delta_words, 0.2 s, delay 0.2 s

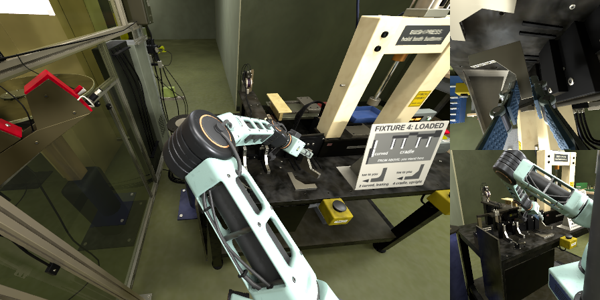R 349 498 570, 73 60 32, -48 13 87, 20. Base. Camera 610, 0 65 76, 100 0 0

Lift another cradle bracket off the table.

R right 8 down 7 away 4 tipaway 11 cw 8 tipright 8 close 20 B500500500
